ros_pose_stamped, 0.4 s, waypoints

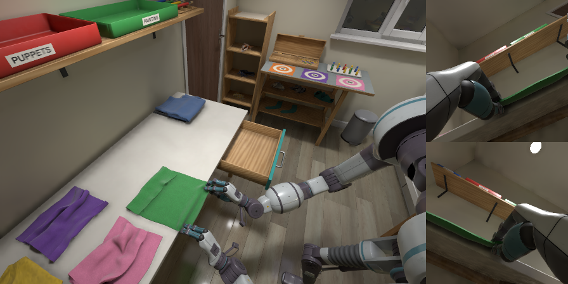R 682 -55 804, 98 11 -16, 16 -2 99, 0, tips 20 50 153, 31 65 156, 5 63 154. L 682 166 802, 98 -11 -17, -18 -1 -98, 0, tips 22 -46 154, 30 -63 155, 5 -59 153. Base. Camera 462 468 1649, 27 -68 -68, -91 -40 4
right_pose: {position: {x: 0.6825, y: -0.0555, z: 0.8037}, orientation: {x: 0.518, y: 0.556, z: 0.491, w: 0.425}}
right_gripper: {position: 0.0000}
right_thumb: {thumb_x: 0.0196, thumb_y: 0.0502, thumb_z: 0.1526}
right_index: {index_x: 0.0311, index_y: 0.0654, index_z: 0.1556}
right_middle: {middle_x: 0.0050, middle_y: 0.0631, middle_z: 0.1539}
left_pose: {position: {x: 0.6824, y: 0.1657, z: 0.8020}, orientation: {x: -0.517, y: 0.565, z: -0.485, w: 0.421}}
left_gripper: {position: 0.0000}
left_thumb: {thumb_x: 0.0218, thumb_y: -0.0462, thumb_z: 0.1544}
left_index: {index_x: 0.0296, index_y: -0.0630, index_z: 0.1550}
left_middle: {middle_x: 0.0052, middle_y: -0.0590, middle_z: 0.1534}
base: {forward: 0.0000, left: 0.0000, turn_left: 0.000}

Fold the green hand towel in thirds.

right_pose: {position: {x: 0.6846, y: -0.0591, z: 0.8265}, orientation: {x: 0.525, y: 0.565, z: 0.482, w: 0.417}}
right_thumb: {thumb_x: 0.0266, thumb_y: 0.0854, thumb_z: 0.1359}
right_index: {index_x: 0.0284, index_y: 0.0373, index_z: 0.1426}
right_middle: {middle_x: 0.0066, middle_y: 0.0517, middle_z: 0.1481}
left_pose: {position: {x: 0.6841, y: 0.1623, z: 0.8257}, orientation: {x: -0.522, y: 0.568, z: -0.482, w: 0.416}}
left_thumb: {thumb_x: 0.0268, thumb_y: -0.0875, thumb_z: 0.1354}
left_index: {index_x: 0.0280, index_y: -0.0362, index_z: 0.1425}
left_middle: {middle_x: 0.0065, middle_y: -0.0488, middle_z: 0.1474}
base: {forward: 0.0000, left: -0.0001, turn_left: 0.000}
